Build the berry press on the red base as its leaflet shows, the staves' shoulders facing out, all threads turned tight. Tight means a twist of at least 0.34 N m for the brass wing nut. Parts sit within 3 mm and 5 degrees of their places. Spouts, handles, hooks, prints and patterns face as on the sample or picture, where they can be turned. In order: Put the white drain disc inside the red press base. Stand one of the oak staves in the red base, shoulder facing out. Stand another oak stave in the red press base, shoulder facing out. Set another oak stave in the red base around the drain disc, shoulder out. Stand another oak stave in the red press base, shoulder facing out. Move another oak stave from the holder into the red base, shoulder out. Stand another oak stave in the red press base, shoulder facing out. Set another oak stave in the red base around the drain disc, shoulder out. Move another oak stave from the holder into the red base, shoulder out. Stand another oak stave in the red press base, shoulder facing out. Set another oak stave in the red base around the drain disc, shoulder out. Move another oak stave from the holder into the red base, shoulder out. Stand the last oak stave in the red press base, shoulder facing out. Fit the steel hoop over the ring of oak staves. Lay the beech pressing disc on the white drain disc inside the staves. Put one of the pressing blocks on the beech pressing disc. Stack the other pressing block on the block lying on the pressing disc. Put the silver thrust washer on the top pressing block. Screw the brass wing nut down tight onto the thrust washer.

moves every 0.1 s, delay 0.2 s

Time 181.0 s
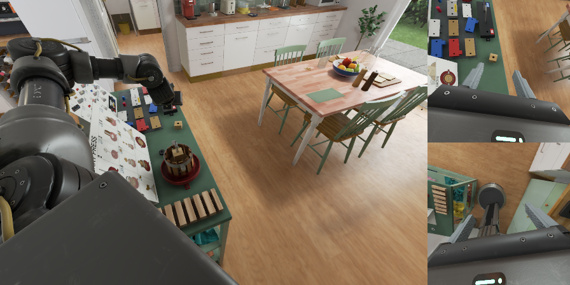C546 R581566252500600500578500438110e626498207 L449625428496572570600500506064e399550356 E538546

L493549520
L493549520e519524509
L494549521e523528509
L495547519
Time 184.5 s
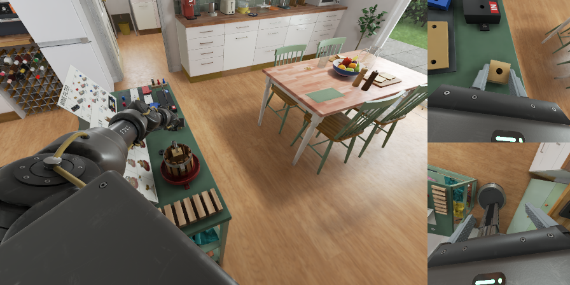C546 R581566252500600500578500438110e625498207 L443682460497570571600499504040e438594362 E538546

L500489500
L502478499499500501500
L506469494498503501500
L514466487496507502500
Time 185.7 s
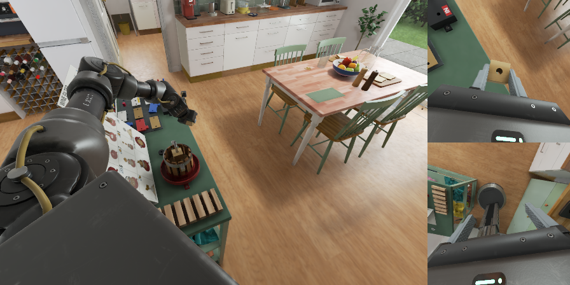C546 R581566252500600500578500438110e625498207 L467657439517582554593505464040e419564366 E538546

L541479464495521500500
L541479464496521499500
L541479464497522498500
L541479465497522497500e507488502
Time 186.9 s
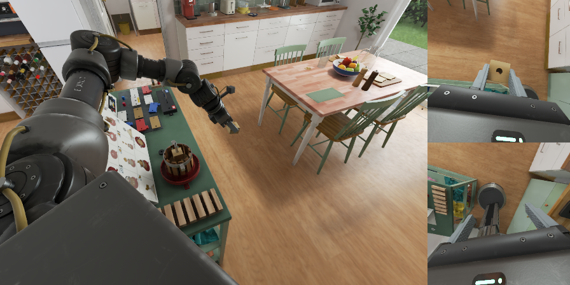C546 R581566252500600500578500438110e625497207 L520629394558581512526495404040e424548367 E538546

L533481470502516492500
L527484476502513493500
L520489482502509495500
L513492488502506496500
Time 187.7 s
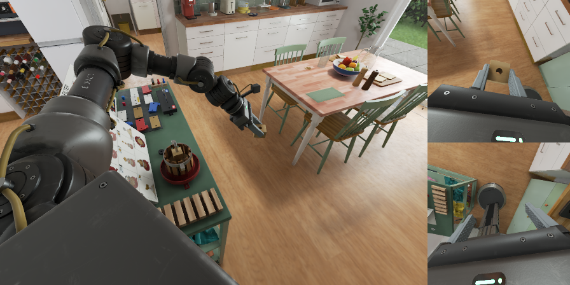C546 R581565252500600500578500438110e625498207 L540617376571571495493500400040e432547369 E538546

B500500501
B500500509
B500500522
L498500501 B500500538
B500500552
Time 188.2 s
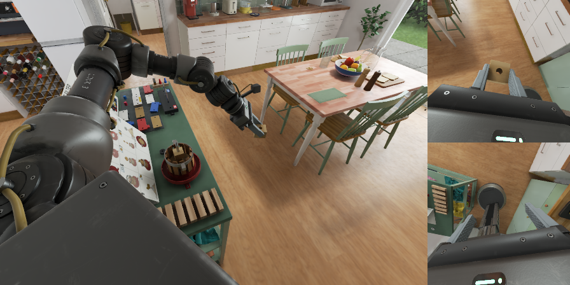C546 R581565252500600500578500438110e625498206 L540617376571571495493500400040e433547370 E538546

R497499502 L496500502 B500500562
R497499502 B500500568
B500500571
R500500499 L500499499 B500500570
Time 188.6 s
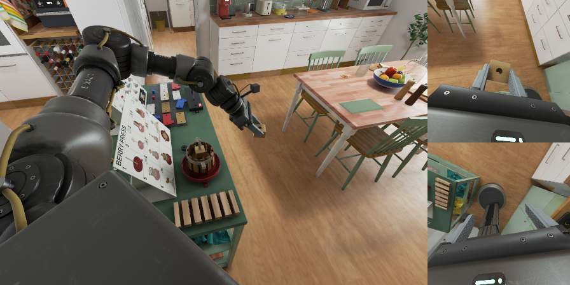C546 R581565252500600500578500438110e625498203 L539617376571571495493500400040e435547370 E538546

B500500566
B500500558
B500500546
L501500499 B500500532
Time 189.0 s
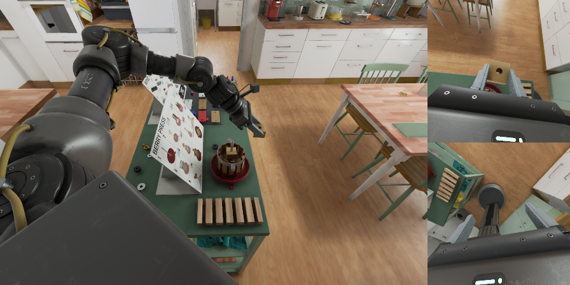C546 R581565252500600500578500438110e625498204 L539617376571571495493500400040e435547370 E538546

B500500517
R502500497 L504499498
hold
hold
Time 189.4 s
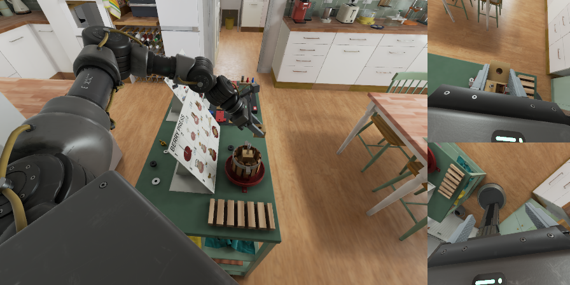C546 R581565252500600500578500438110e626498206 L540617376571570495493500400040e432547368 E538546

hold
hold
L499502501
L500509501
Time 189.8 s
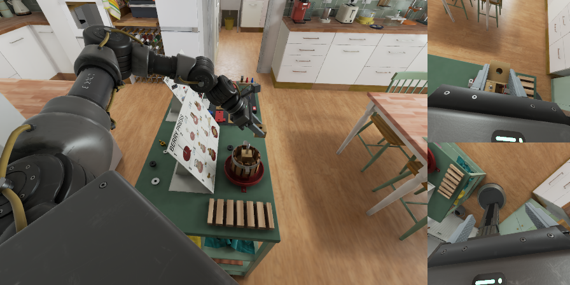C546 R581565251500600500578500438110e625498207 L540617376571571495493500400040e432547369 E538546

L502518500
L502522500500501500500
L501522500
L500516500
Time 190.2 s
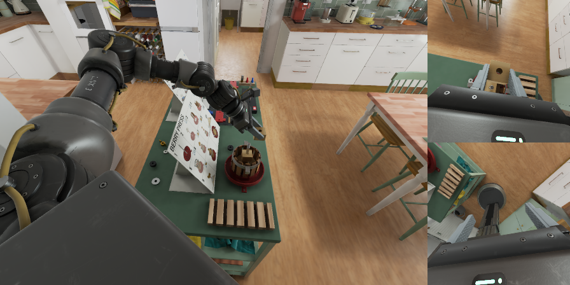C546 R581565251500600500578500438110e625498206 L540621376571571495493500400040e433549369 E538546

L499510499
L499504499
hold
hold
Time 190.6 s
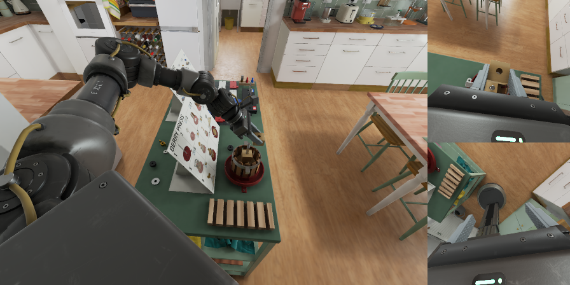C546 R581565251500600500578500438110e625498206 L540628376571571494492500400040e435553369 E538546

hold
L500500500
hold
hold
hold
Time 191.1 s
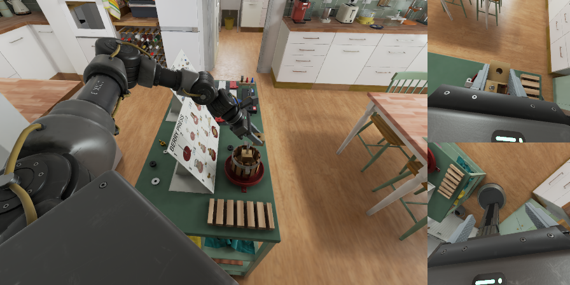C546 R581565251500600500578500438110e625498206 L540629376571571494492500400040e434553370 E538546

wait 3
L491500502
L483501503500499500500
L481502504
L485504503
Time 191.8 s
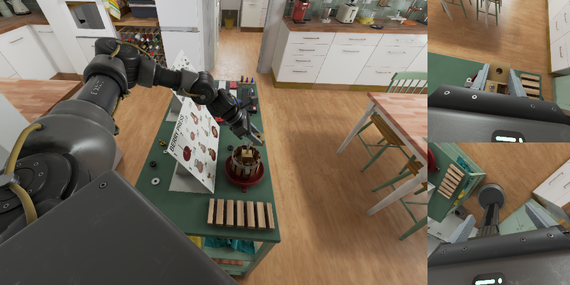C546 R581565251500600500578500438110e625498206 L539629377571571494492500400040e433554369 E538546

L492506502
L498508500
L501508500
L501508500
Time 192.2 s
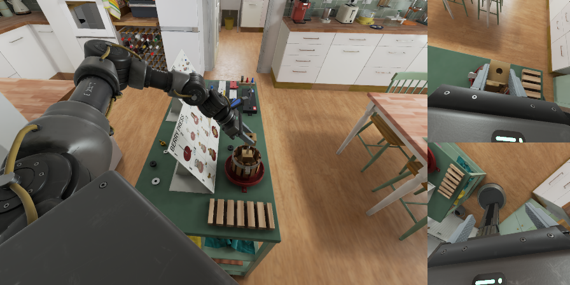C546 R581565251500600500578500438110e626498206 L533630378571570495493500400040e428555368 E538546

hold
hold
hold
hold
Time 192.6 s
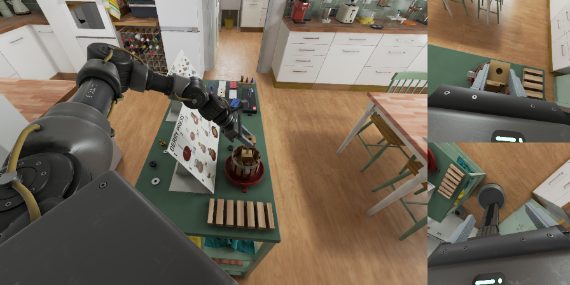C546 R581565251500600500578500438110e625498206 L533633378571571495493500400040e429556368 E538546

hold
L500500500
L500504500
L500511500
L500517499
L500519500e506508501
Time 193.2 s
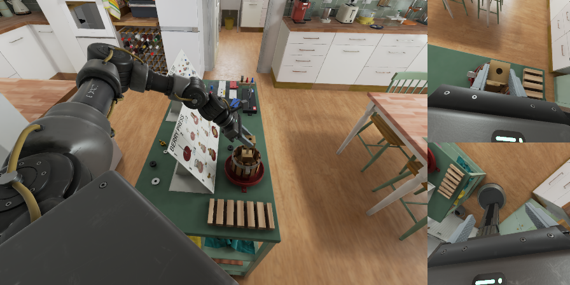C546 R581565251500600500578500438110e625498206 L533634378571571495493500400040e429557369 E538546

L500519500e507506501
L500523500e508510501
L500530500
L500535500
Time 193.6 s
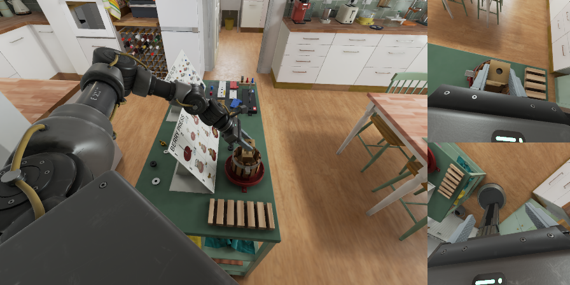C546 R581565252500600500578500438110e626498207 L534639379572569495493500400040e431559370 E538546

L499536500
L500528500
hold
L499523500
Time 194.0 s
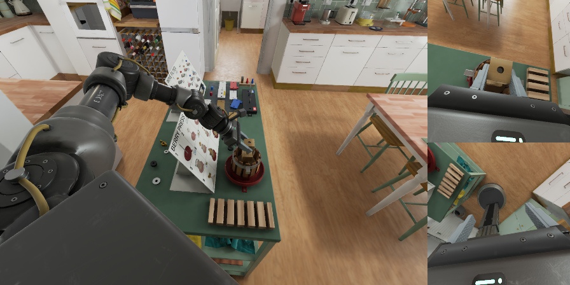C546 R581566252500600501578500438110e626498208 L534642379573568496493501400041e431562370 E538546

hold
L499521500
L499517500
L499513500
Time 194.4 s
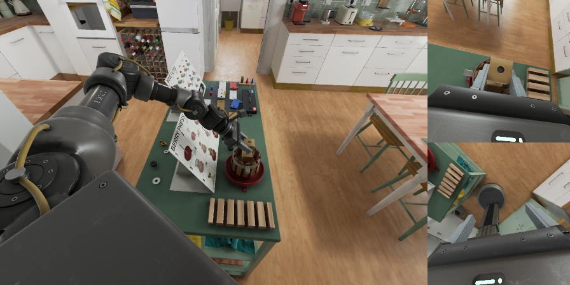C546 R581566252500600501578500438110e626498208 L534642380573568496493502400040e432562371 E538546

L500509500
L500505500
L500502500
L500499500
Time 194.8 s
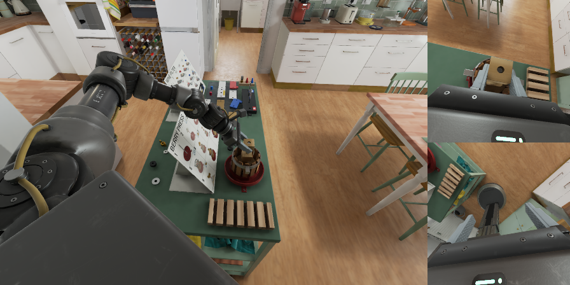C546 R581565252500600500578500438110e625498207 L533642379572569495493501400040e431561369 E538546

L500498500
L500497500
hold
hold
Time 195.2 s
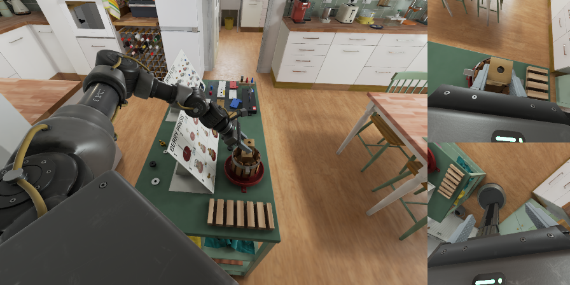C546 R581565251500600500578500438110e625498206 L533642378571571495493500400040e431561369 E538546

hold
hold
L499500500
hold
L499501500
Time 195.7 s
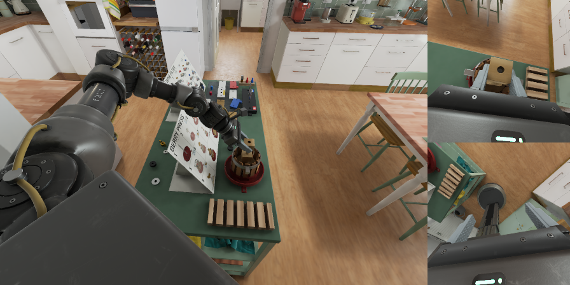C546 R581565251500600500578500438110e625498206 L533642378571571495493500400040e431560369 E538546

L500503500
L500504500
L500504500
L500504500
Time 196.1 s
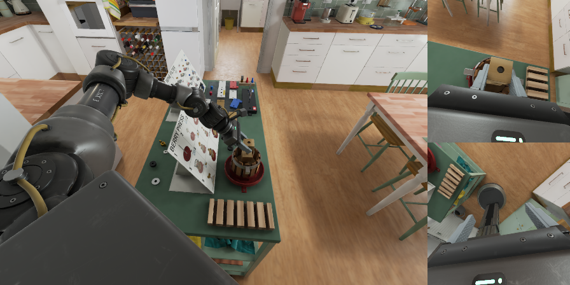C546 R581565251500600500578500438110e625498207 L533642378571571495493500400040e431561369 E538546

L500504500
hold
hold
hold
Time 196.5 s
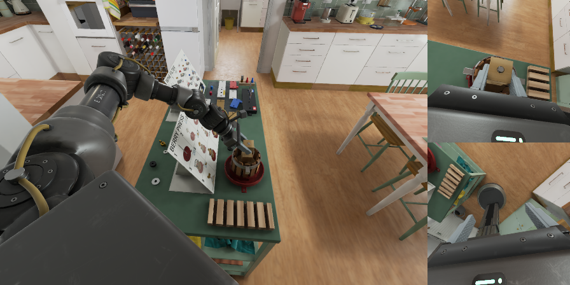C546 R581565251500600500578500438110e625498207 L533644378571571495493500400040e431562369 E538546

L500506499
L500511499
L500513500
L500512500
L500510500
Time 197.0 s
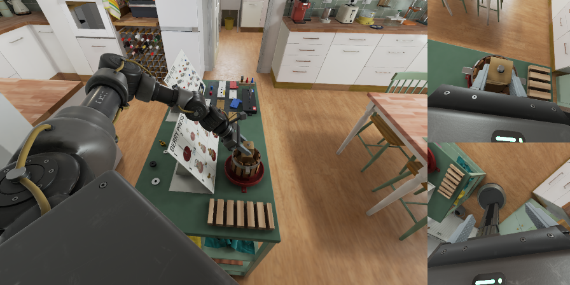C546 R581566251500600500578500438110e625498207 L533646378571571495493500400040e432563369 E538546

L500508499
hold
hold
hold
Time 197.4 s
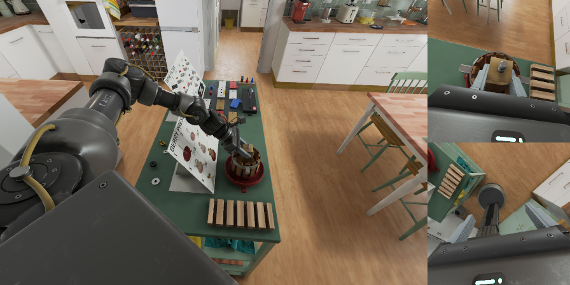C546 R581566251500600500578500438110e625498206 L533650378571570495493500400040e433566369 E538546

L499503500
L499502500499500501519
hold
hold
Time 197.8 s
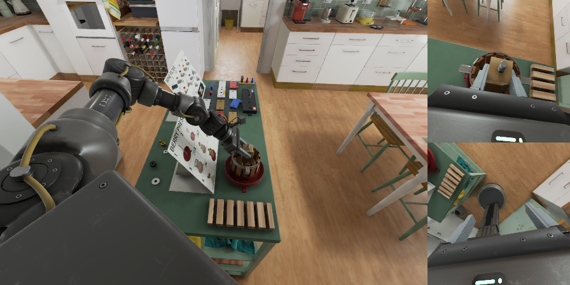C546 R581566251500600500578500438110e625498207 L533651378571570495493501400040e433566369 E538546

hold
hold
hold
hold
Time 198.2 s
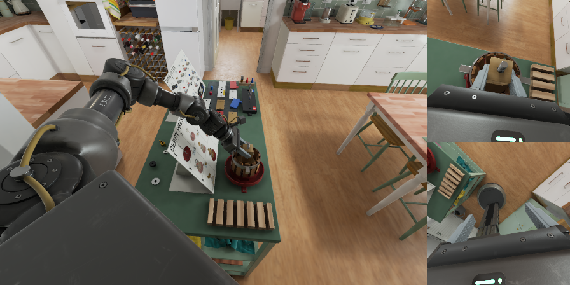C546 R581566251500600500578500438110e625498207 L533650378571570495493500400040e433566369 E538546

hold
L500499500
L500490500
L500478500
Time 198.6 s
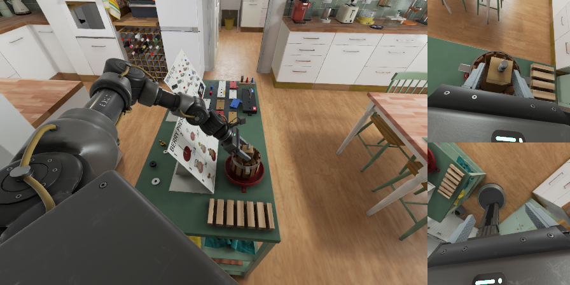C546 R581566251500600500578500438110e625498206 L533651378570571495493500400059e433566369 E538546

L500466500
L499458500e491473500
L494456504499499501500
L487459510499498502500
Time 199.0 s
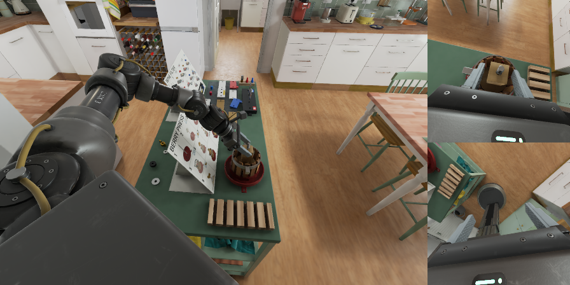C546 R581566251500600500578500438110e625498206 L533643378571571495493500400059e431562369 E538546

L474469519497495503500
L462480529496493504500
L456487534495492505500
L455489535495491506500
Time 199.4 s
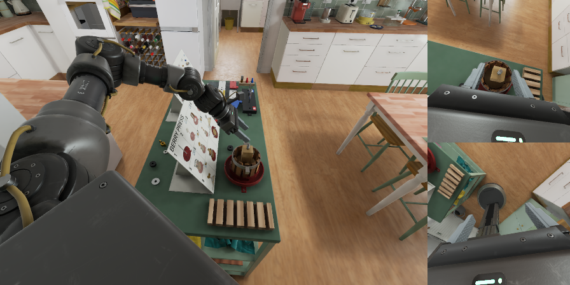C546 R581566252500600500578500438110e625498207 L527626383569572496497498400059e423551367 E538546

L456489534496491506500
L457488533496491506500e485489493
L457488533496491505500e489490494
L456488535496490505500e491491495
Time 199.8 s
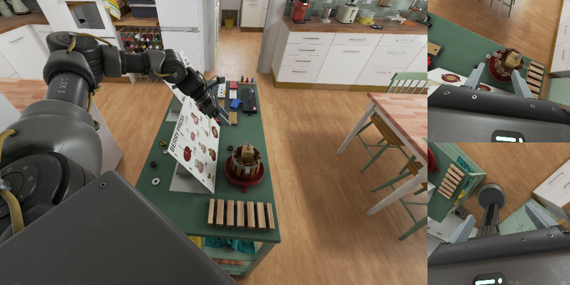C546 R581566251500600500578500438110e626498206 L511621395564577499508492401059e414548363 E538546

L456489535497490505500
L456489534497490505500
L456488534497490505500
L457488535497490505500
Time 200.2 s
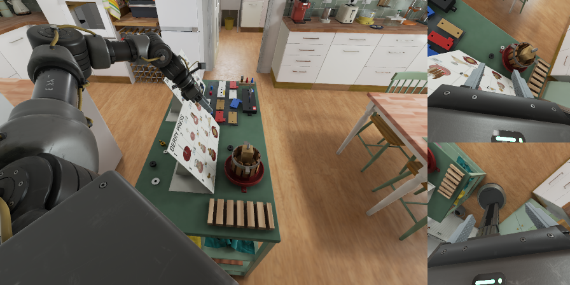C546 R581565252500600500578500438110e625498207 L492616410559581503523487404059e409544361 E538546

L457488534497490505500
L457488534498490505500
L456489535498490506500e526496510
L454491533497489506500
